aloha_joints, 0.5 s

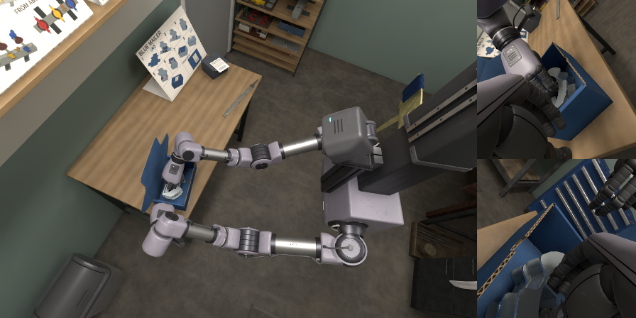R joints 64 -17 47 24 -86 -75, 711 -3 888, 29 -1 -96, 6 100 0, 24, tips 15 26 125, 22 65 125, 5 65 125, -11 40 66, -27 38 59. L joints 65 1 61 40 -106 -79, 694 173 952, 28 -1 -96, 2 100 0, 21, tips 15 -29 124, 22 -65 125, 5 -65 125, -11 -40 66, -27 -38 60. Torso joints 316. Base. Camera 478 337 1940, -4 -43 -90, -99 -12 10
[1.132, 0.013, 1.063, 0.693, -1.853, -1.376, 0.22, 0.015, -0.029, 0.124, 0.022, -0.065, 0.125, 0.005, -0.065, 0.125, -0.011, -0.040, 0.066, -0.027, -0.038, 0.060, 1.116, -0.294, 0.824, 0.412, -1.498, -1.305, 0.25, 0.015, 0.026, 0.125, 0.022, 0.065, 0.125, 0.005, 0.065, 0.125, -0.011, 0.040, 0.066, -0.027, 0.038, 0.059, 0.316, 0.000, 0.000, 0.000]

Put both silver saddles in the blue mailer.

[1.133, 0.013, 1.062, 0.692, -1.853, -1.377, 0.22, 0.015, -0.029, 0.124, 0.022, -0.065, 0.125, 0.005, -0.065, 0.125, -0.011, -0.040, 0.066, -0.027, -0.038, 0.060, 1.174, -0.296, 0.848, 0.417, -1.568, -1.260, 0.23, 0.015, 0.028, 0.125, 0.022, 0.065, 0.126, 0.005, 0.065, 0.126, -0.011, 0.040, 0.066, -0.027, 0.038, 0.059, 0.316, 0.000, 0.000, 0.000]
